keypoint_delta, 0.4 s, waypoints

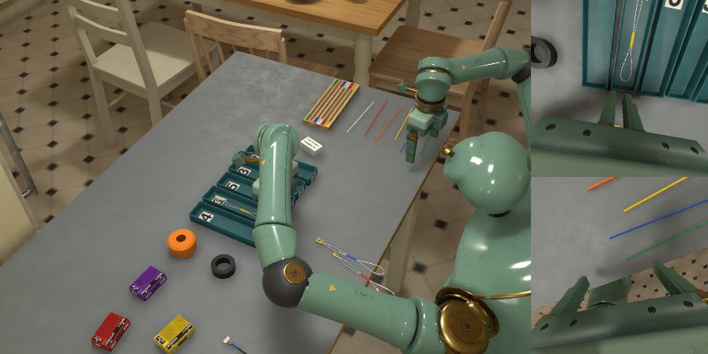R 339 981 1105, 0 100 0, 64 0 77, 110. L -35 967 889, -5 100 3, 57 0 82, 13. Camera 1032, -4 70 72, 100 6 0

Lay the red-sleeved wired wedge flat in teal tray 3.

R500500500500500500500499500 L632516402506500495499500501
